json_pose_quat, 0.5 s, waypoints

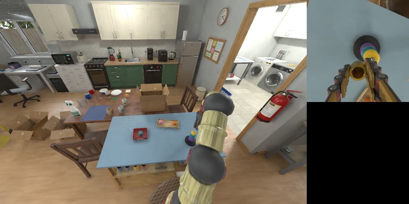R 367 -558 214, 1 0 -100, 5 100 0, 30. Base. Camera 49 138 1000, 67 -42 -61, -53 -85 0
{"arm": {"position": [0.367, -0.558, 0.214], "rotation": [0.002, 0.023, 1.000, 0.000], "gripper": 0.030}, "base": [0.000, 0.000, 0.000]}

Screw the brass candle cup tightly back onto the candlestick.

{"arm": {"position": [0.363, -0.520, 0.217], "rotation": [0.001, 0.023, 1.000, 0.004], "gripper": 0.000}}
